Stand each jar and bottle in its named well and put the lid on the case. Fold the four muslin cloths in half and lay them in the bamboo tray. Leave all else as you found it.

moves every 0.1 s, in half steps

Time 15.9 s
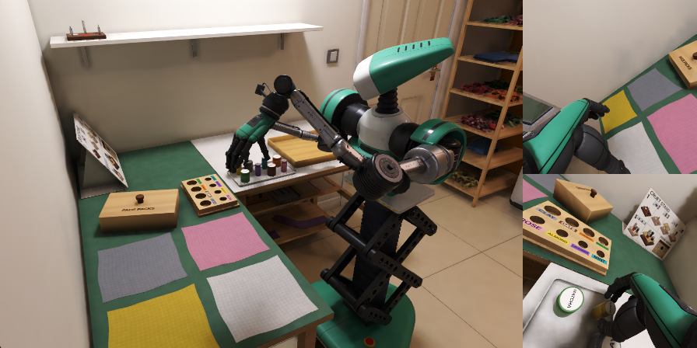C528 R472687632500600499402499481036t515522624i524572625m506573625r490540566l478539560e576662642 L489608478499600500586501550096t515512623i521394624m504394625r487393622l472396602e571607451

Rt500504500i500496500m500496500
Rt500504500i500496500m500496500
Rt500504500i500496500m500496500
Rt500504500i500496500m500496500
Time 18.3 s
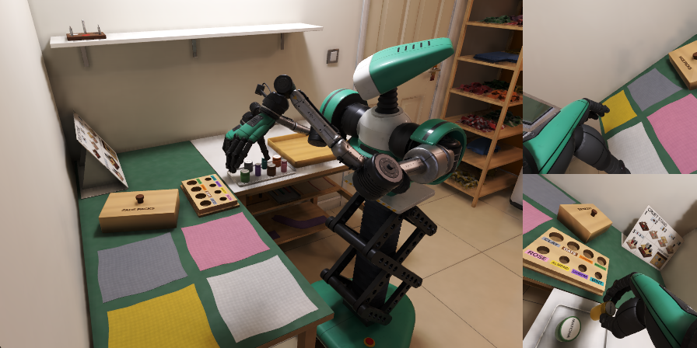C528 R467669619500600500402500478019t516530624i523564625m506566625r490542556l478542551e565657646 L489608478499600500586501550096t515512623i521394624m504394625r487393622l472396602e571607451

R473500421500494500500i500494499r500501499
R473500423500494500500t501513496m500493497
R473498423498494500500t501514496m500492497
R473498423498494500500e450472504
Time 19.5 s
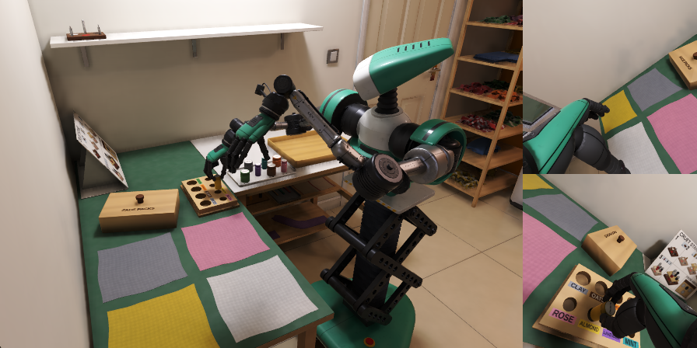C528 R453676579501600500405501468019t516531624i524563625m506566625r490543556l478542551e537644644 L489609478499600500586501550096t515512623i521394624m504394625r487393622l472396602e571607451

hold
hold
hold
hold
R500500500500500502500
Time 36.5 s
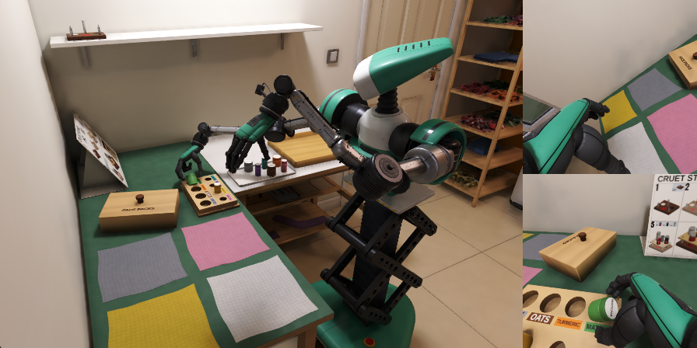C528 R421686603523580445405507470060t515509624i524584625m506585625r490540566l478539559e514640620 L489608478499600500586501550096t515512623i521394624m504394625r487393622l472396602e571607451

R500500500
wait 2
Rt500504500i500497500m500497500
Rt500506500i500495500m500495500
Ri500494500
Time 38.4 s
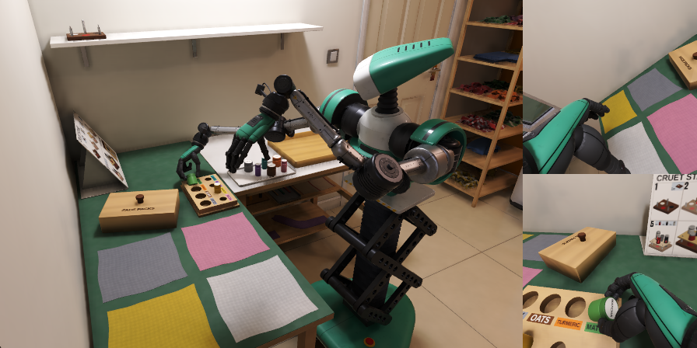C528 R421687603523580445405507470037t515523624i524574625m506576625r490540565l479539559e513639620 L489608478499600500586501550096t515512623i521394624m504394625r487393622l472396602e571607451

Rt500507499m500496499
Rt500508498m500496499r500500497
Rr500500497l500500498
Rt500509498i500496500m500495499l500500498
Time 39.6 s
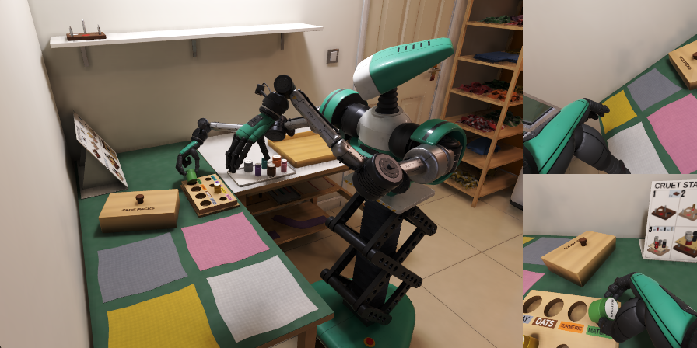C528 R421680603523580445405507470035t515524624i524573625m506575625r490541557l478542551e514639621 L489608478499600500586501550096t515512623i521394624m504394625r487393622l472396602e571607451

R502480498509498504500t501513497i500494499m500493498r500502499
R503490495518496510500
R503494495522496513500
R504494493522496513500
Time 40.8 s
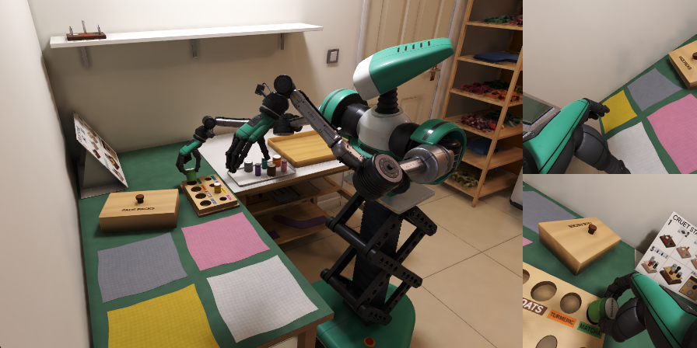C528 R422678600505599490406501465035t515524624i524573625m506575625r490543556l478542551e523640633 L489608478499600500586501550096t515512623i521394624m504394625r487393622l472396602e571607451

R504498491524496513500
R504500491524496511500
R504498493522496511500
R504498493522496511500
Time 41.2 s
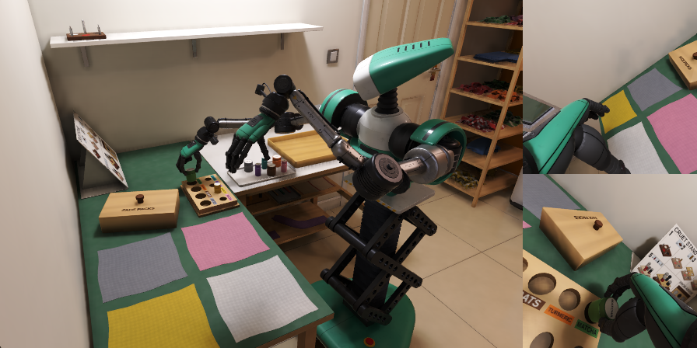C528 R422678599496600508407500462035t515524624i524573625m506575625r490543556l478542551e524639635 L489608478499600500586501550096t515512623i521394624m504394625r487393622l472396602e571607451

R504502493520496510500
R504504493514498509500t502513497i499494499
R503506496509498506500
R502506500504500501500
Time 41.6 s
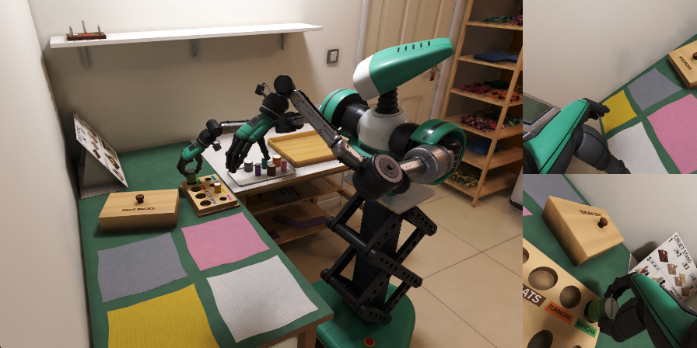C528 R422679598491598517408498461035t516524624i524573625m506575625r490543556l478542551e525639636 L489608478499600500586501550096t515512623i521394624m504394625r487393622l472396602e571607451

hold
R500500500
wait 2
R500502498
R500506498
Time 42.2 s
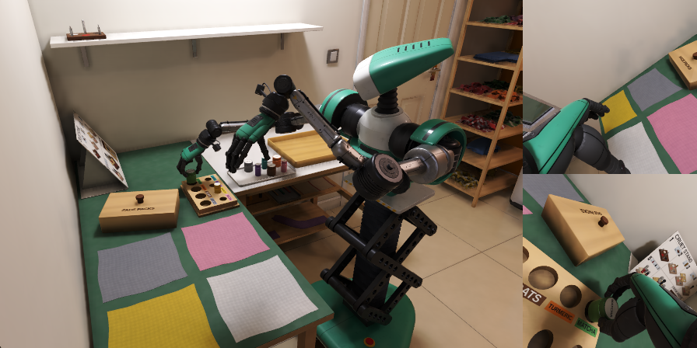C528 R422680599492598518408499461035t516524624i524573625m506575625r490543556l478542551e524639636 L489608478499600500586501550096t515512623i521394624m504394625r487393622l472396602e571607451

R500508498
R502508500
hold
R500500500
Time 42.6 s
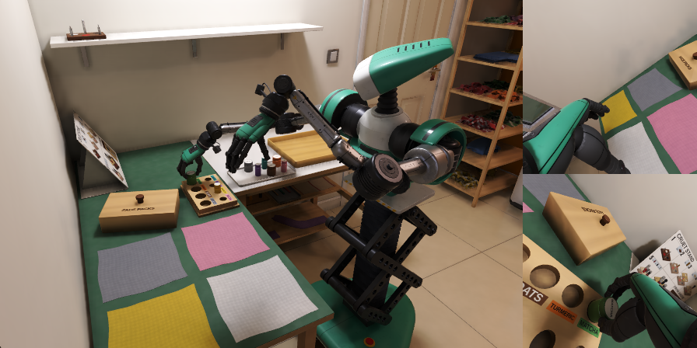C528 R422682598492598518408499461035t516524624i524573625m506575625r490543556l478542551e525639636 L489608478499600500586501550096t515512623i521394624m504394625r487393622l472396602e571607451

hold
hold
R502500500
R502502500
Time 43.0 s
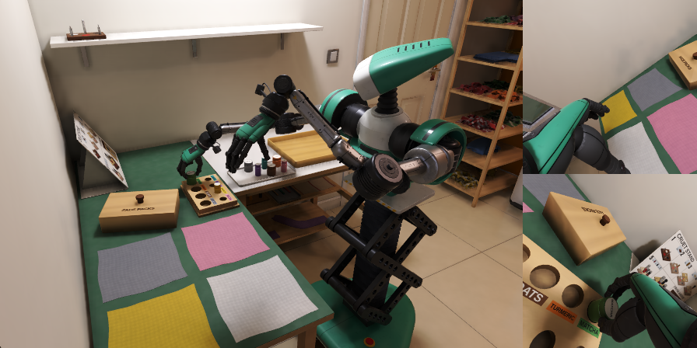C528 R422682598492598518408499461035t516524624i524573625m506575625r490543556l478542551e525639636 L489608478499600500586501550096t515512623i521394624m504394625r487393622l472396602e571607451

R500502500
R500502500
R500502500
R502502500
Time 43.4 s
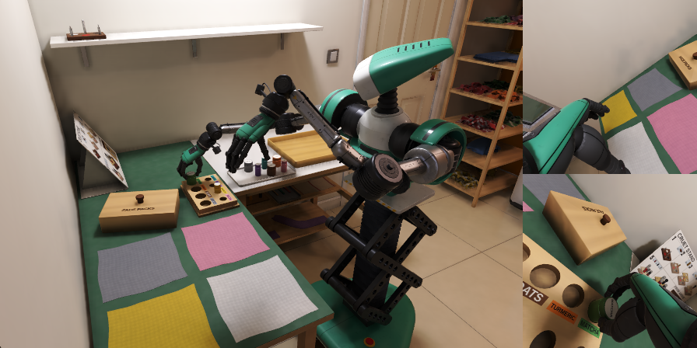C528 R422683598492598518408499461035t516524624i524573625m506575625r490543556l478542551e525640636 L489608478499600500586501550096t515512623i521394624m504394625r487393622l472396602e571607451

R502502500
R500500500
hold
hold
R500502500
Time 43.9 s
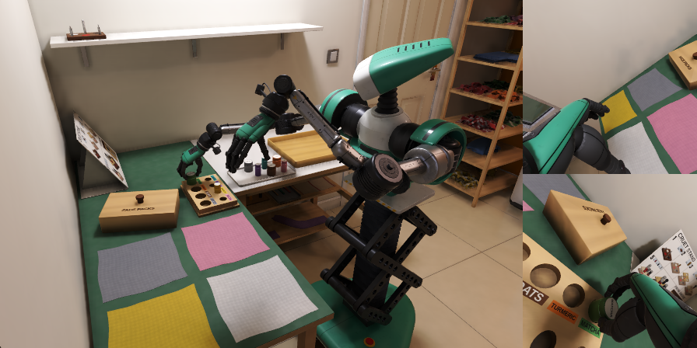C528 R422683598492598518408499461035t516524624i524573625m506575625r490543556l478542551e525640636 L489608478499600500586501550096t515512623i521394624m504394625r487393622l472396602e571607451

R502506500
R502508500
R500508500
R500510500
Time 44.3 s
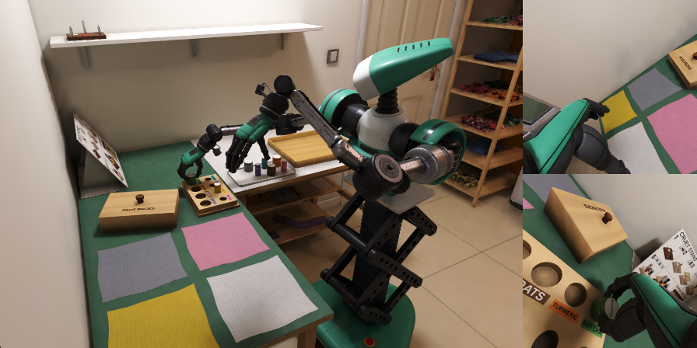C528 R422685598492598518408499461035t516524624i524573625m506575625r490543556l478542551e525640635 L489608478499600500586501550096t515512623i521394624m504394625r487393622l472396602e571607451

R500510500
R502508500
R502508500t500513497
hold
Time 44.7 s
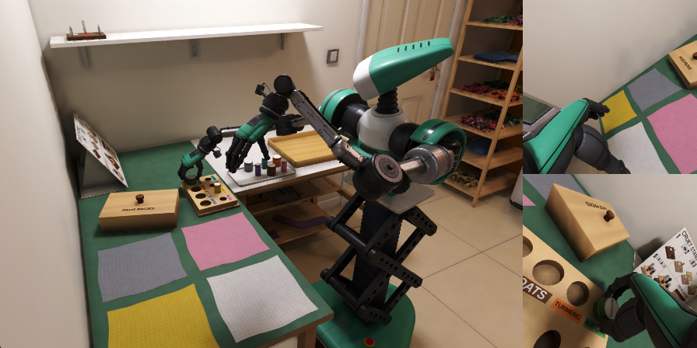C528 R422687598492598518408499461035t516524624i524573625m506575625r490543556l478542551e525641635 L489608478499600500586501550096t515512623i521394624m504394625r487393622l472396602e571607451

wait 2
Rt500507499i500497500m500497500
R500500500t501500500i500500501m500499500
Rt500499500i500501500m500501500
Rt500499500i500502500m500502500
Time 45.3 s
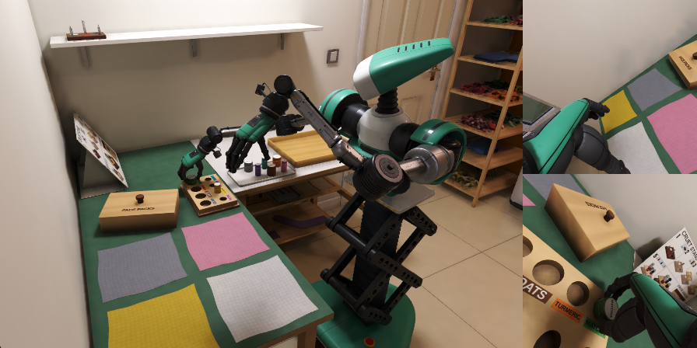C528 R422687598492598518408499461038t516522624i524574625m506576625r490543556l478542551e525641635 L489608478499600500586501550096t515512623i521394624m504394625r487393622l472396602e571607451

Rt500498500i500503500m500503500
Rt500498500i500503500m500503500
Rt500492500i500505500m500505500r500499504l500499503
Rm500502500
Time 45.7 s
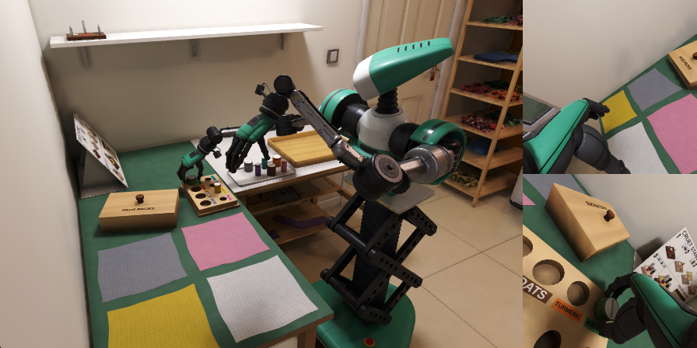C528 R422687598492598518408499461047t515517624i524579626m506581625r490542558l478541553e525641635 L489608478499600500586501550096t515512623i521394624m504394625r487393622l472396602e571607451

Rr500497504l501498506
Rr500499505
Rr500499505l500500503
Rr500500504l500500502
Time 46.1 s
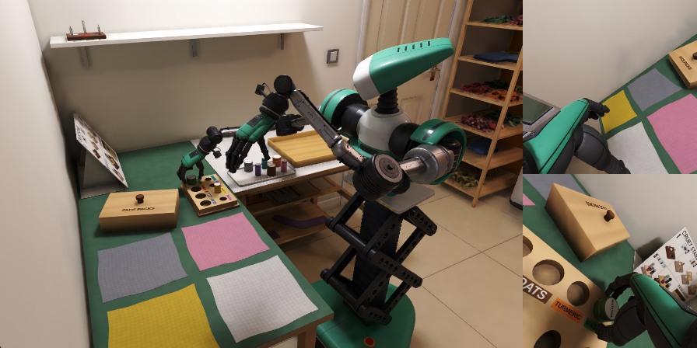C528 R422687598492598518408499461051t515514624i524580626m506580625r490540563l479539557e525641635 L489608478499600500586501550096t515512623i521394624m504394625r487393622l472396602e571607451

Rl500500502
hold
Rr500500501
R500490500
R500474500
R500452500
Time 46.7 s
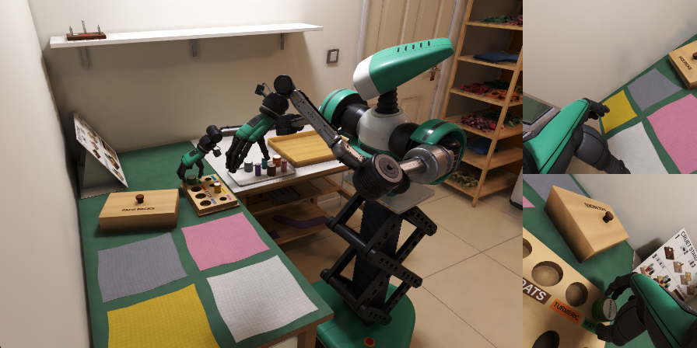C528 R422685598492598518408499461051t515514624i524580626m506580625r490540566l478539559e525641635 L489608478499600500586501550096t515512623i521394624m504394625r487393622l472396602e571607451

R502434502
R518434514498500500500t500496500i499503500m500503500
R542450535496502499500e533434560
R554474544495502497500e541412568
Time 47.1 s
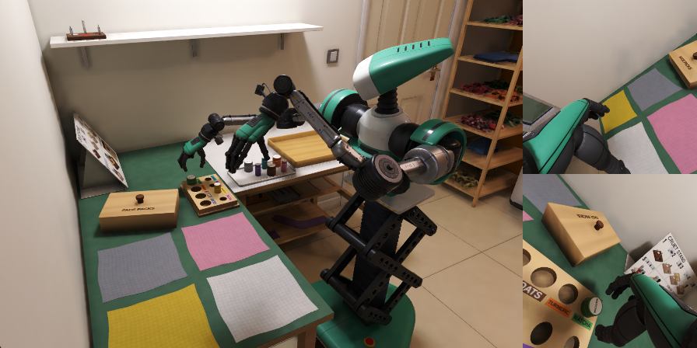C528 R426673602491598517408498462056t515511624i523582626m506583625r490540566l478539559e528632642 L489609478499600500586501550096t515512623i521394624m504394625r487393622l472396602e571607451

R549490532i500501500e535432548
R537498520496500497500e531486527
R533502519496502497500e532540513
R534500525496502497500
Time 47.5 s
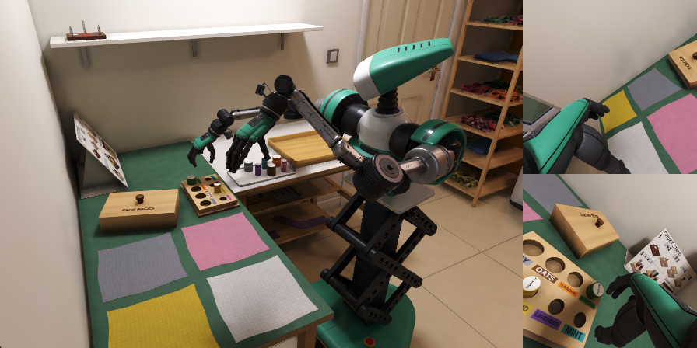C528 R434671606492599514408498462058t515510624i523583626m506583625r490540566l478539559e535628649 L489609478499600500586501550096t515512623i521394624m504394625r487393622l472396602e571607451

R548498536496502497500
R564498548495502497500
R574498556495504497500
R576500556495504495500
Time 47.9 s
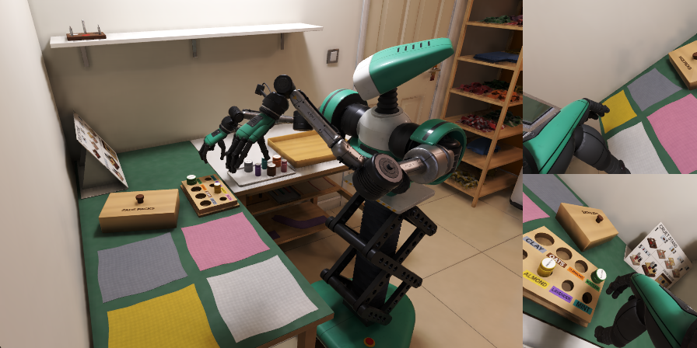C528 R447671616494599510407498464058t515510624i523583626m506583625r490540566l478539559e549643650 L489608478499600500586501550096t515512623i521394624m504394625r487393622l472396602e571607451

R575500554495502495500
R573500554495502495500
R573500552495502495500
R573500552495502495500
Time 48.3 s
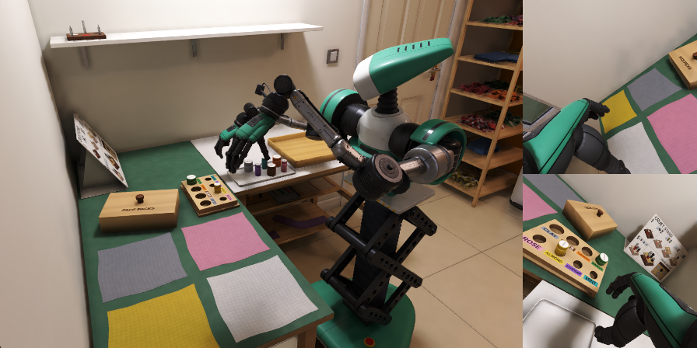C528 R463671627496600506406499466058t515510624i523583626m506583625r490540566l478539559e564652650 L489608478499600500586501550096t515512623i521394624m504394625r487393622l472396602e571607451

R575500552493502496500
R573502552493502496500
R566510546495502495500
R556522538495502495500
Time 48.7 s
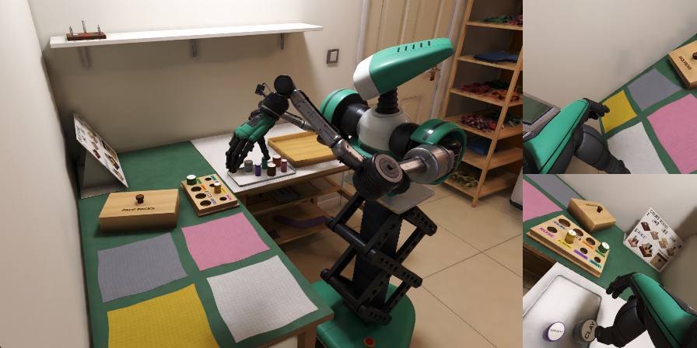C528 R478672638498600502405499468058t515510624i523583626m506583625r490540566l478539559e578657647 L489608478499600500586501550096t515512623i521394624m504394625r487393622l472396602e571607451

R534532523e539508490
R514536509
R502526500
hold
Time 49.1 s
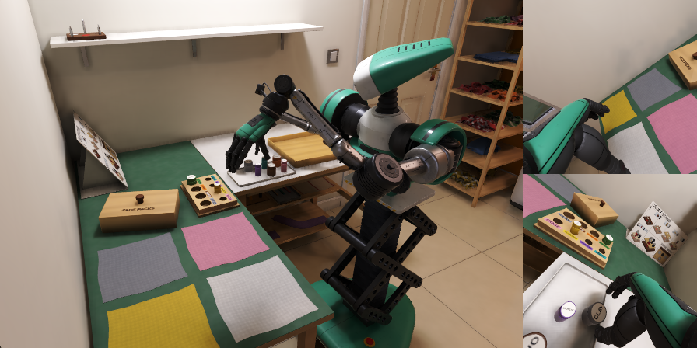C528 R483678641500600500405500468058t515510624i523583626m506583625r490540566l478539559e584659645 L489608478499600500586501550096t515512623i521394624m504394625r487393622l472396602e571607451

hold
hold
R500506500
R500514500
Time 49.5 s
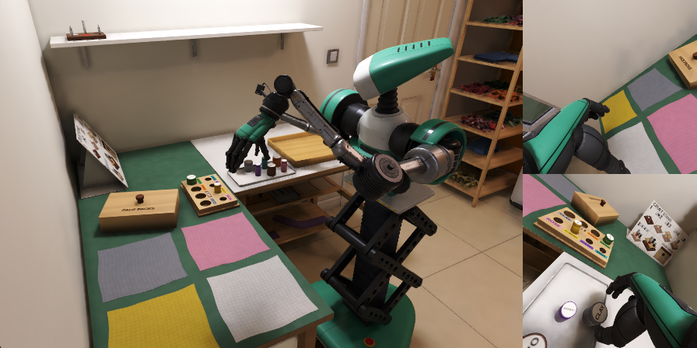C528 R483679641500600500405500468058t515510624i523583626m506583625r490540566l478539559e584659645 L489608478499600500586501550096t515512623i521394624m504394625r487393622l472396602e571607451

R500524500
R502528500
R502532500
R500530500
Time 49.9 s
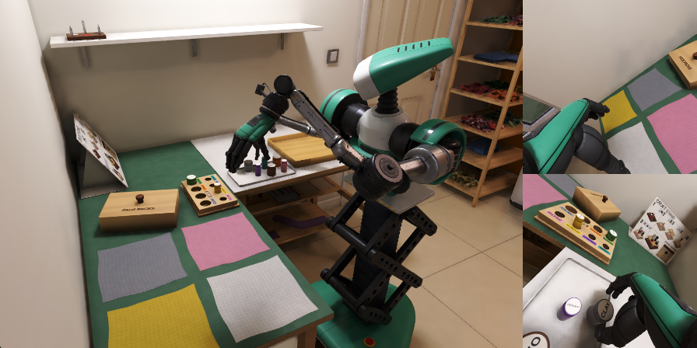C528 R483686641500600500405500468058t515510624i523583626m506583625r490540566l478539559e585660643 L489608478499600500586501550096t515512623i521394624m504394625r487393622l472396602e571607451

R500524500
R500518498
hold
R500502500
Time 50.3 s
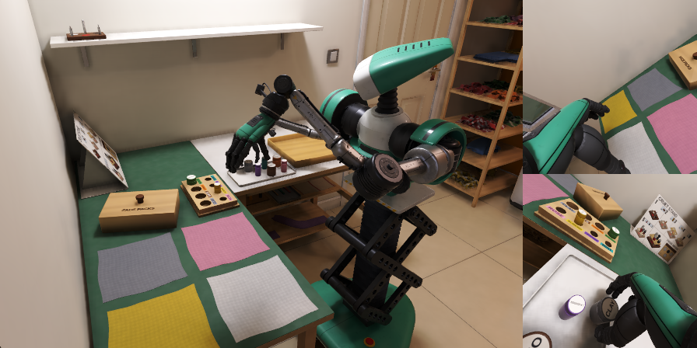C528 R483689641500600500405500468058t515510624i523583626m506583625r490540566l478539559e586661642 L489608478499600500586501550096t515512623i521394624m504394625r487393622l472396602e571607451

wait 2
Rt500503500i500497500m500497500
Rt500506500i500495500m500495500
Rm500495500
Rt500505500i500495500m500495500
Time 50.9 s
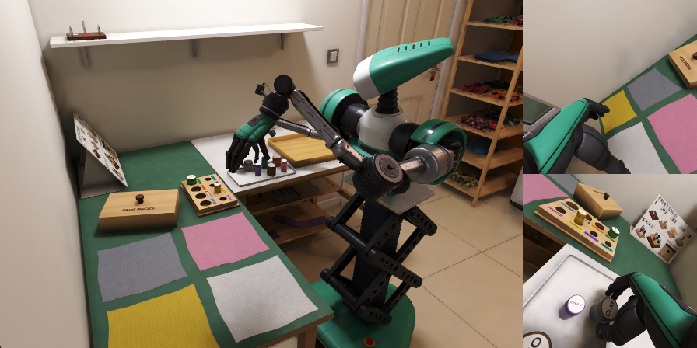C528 R483689641500600500405500468048t515515624i523579626m506578625r490540566l478539559e586661642 L489608478499600500586501550096t515512623i521394624m504394625r487393622l472396602e571607451

Rt500504500i500495500m500495500
Rt499504500i500495500m500495500
Rt499504500i500495500m500495500
R502500500t500504500i500494500m500495500
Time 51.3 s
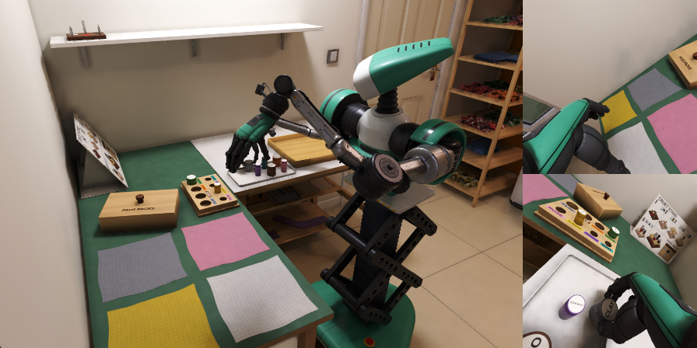C528 R483689641500600500405500468039t515519624i523573626m506573625r490540566l478539559e586661642 L489608478499600500586501550096t515512623i521394624m504394625r487393622l472396602e571607451

Rt500504500i500495500m500499500
Rt500501500i500499500m500499500
R500500500t501506499i500498499m500497499r500500499
Rt501512498i500495499m500494498r500500497l501500498
Rt501515497i499493498m500492497
Rr500500497l501500497
Rt501515497i499492498m500492498r500500497
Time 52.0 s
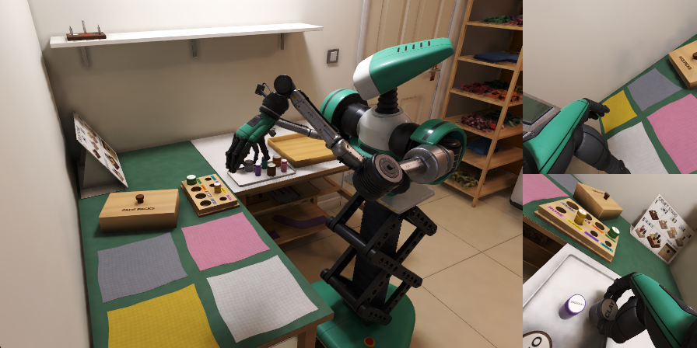C528 R483689641500600500405500468035t515521624i524570625m506571625r490540563l479539557e586661642 L489608478499600500586501550096t515512623i521394624m504394625r487393622l472396602e571607451

Rr500500497l500500498
Rr500500497l500500498
R500496500
R500482500r500501497l500501498
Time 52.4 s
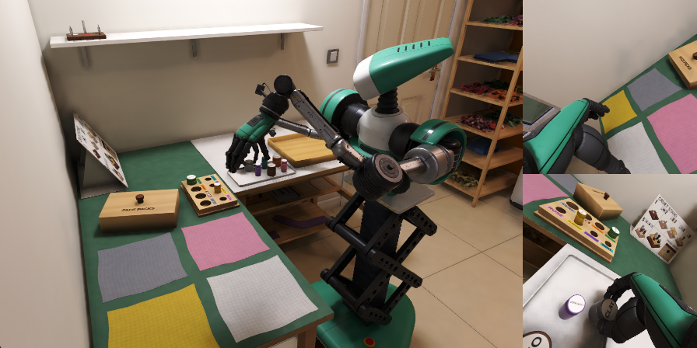C528 R483689641500600500405500468035t515521624i524570625m506571625r490540560l479540554e586661642 L489608478499600500586501550096t515512623i521394624m504394625r487393622l472396602e571607451

R500466500
R500444500r500501498l500501498
R500428498
R496420491r500501499l500501498
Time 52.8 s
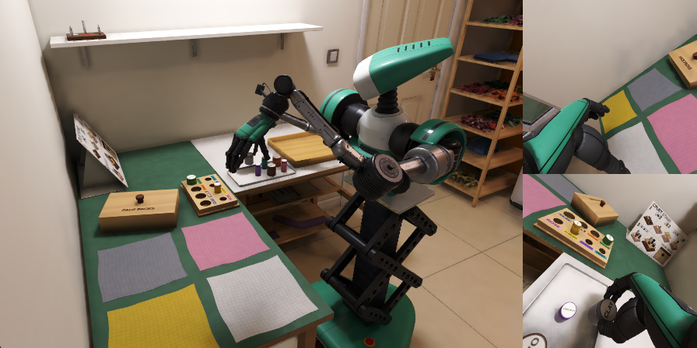C528 R483678641500600500405500468035t515521624i524570625m506571625r490541557l478541552e584659645 L489608478499600500586501550096t515512623i521394624m504394625r487393622l472396602e571607451

R489426482
R478450457
R468478434r499501499
R465494423500498500500
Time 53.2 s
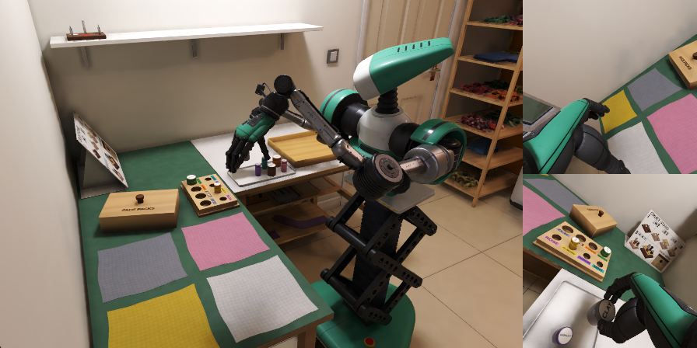C528 R479668632500600500405500468034t515521624i524570625m506571625r490542557l478542551e576656648 L489608478499600500586501550096t515512623i521394624m504394625r487393622l472396602e571607451

R463498421
R463498421e453482511
R463498421e451478510
R463500419e447478508
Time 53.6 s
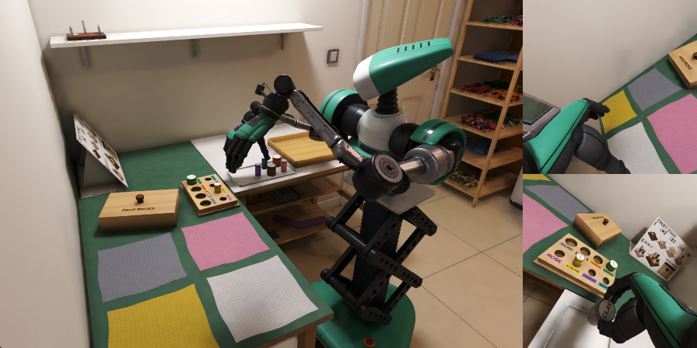C528 R470667614500600500405500468034t515521624i524570625m506571625r490542556l478542551e566653650 L489608478499600500586501550096t515512623i521394624m504394625r487393622l472396602e571607451

R463498421
R463500421
R463498421
R463498421
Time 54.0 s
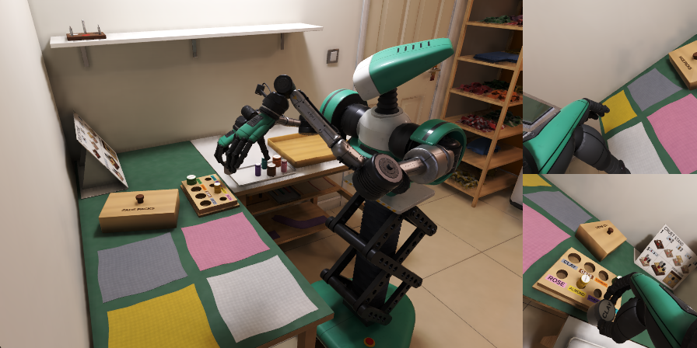C528 R462667597500600501405500468034t515521624i524570625m506571625r490542556l478542551e553646650 L489608478499600500586501550096t515512623i521394624m504394625r487393622l472396602e571607451

R463498421
R463500419e429432496
R465500423498498500500e431414496
R472498439e444414495
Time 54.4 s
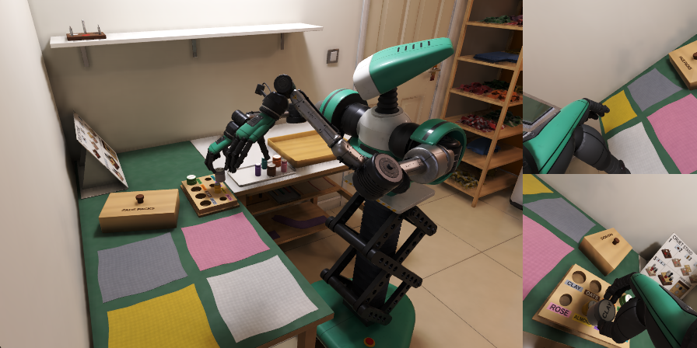C528 R455667582500600501406500467034t515521624i524570625m506571625r490542556l478542551e538632650 L489608478499600500586501550096t515512623i521394624m504394625r487393622l472396602e571607451

R479498453e456392495
R482498466e458350487
R483498474498502502500e465346470
R479500461e460376447
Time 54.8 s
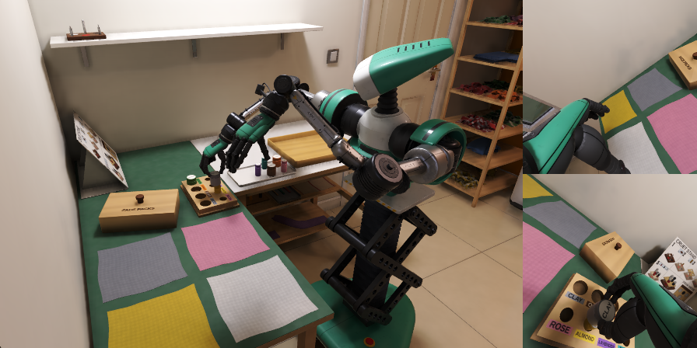C528 R450668574500600500405500468034t515521624i524570625m506571625r490542556l478542551e529603646 L489608478499600500586501550096t515512623i521394624m504394625r487393622l472396602e571607451

R470498439
R464506425
R466518426
R475534444
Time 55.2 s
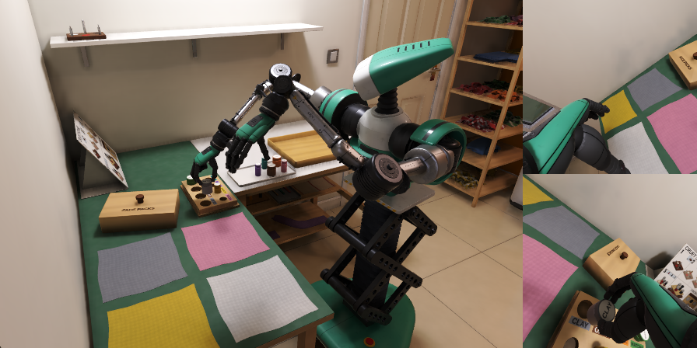C528 R444669561500600500405500468034t515521624i524570625m506571625r490542556l478542551e518588629 L489609478499600500586501550096t515512623i521394624m504394625r487393622l472396602e571607451

R488550471
R498552491
R502540500
R502522500
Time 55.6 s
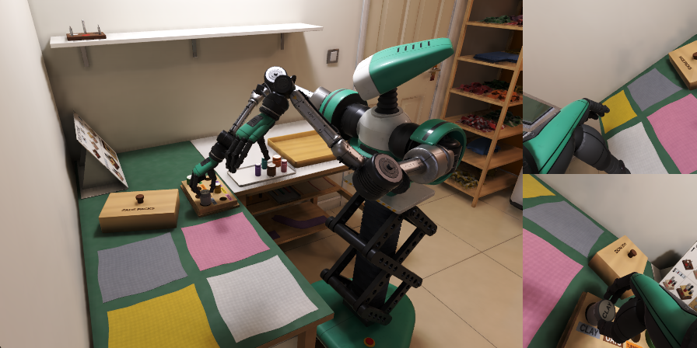C528 R442680557500600499405499467034t515521624i524570625m506571625r490542556l478542551e513590622 L489608478499600500586501550096t515512623i521394624m504394625r487393622l472396602e571607451

hold
hold
hold
hold
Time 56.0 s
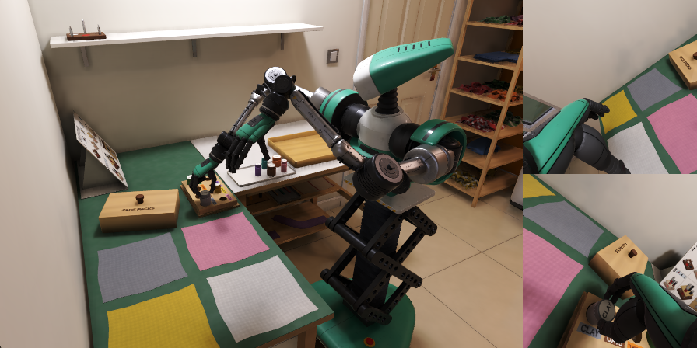C528 R442680557499600499405499467034t515521624i524570625m506571625r490542556l478542551e513590622 L489609478499600500586501550096t515512623i521394624m504394625r487393622l472396602e571607451

R500500502
R498496500
hold
R500496498
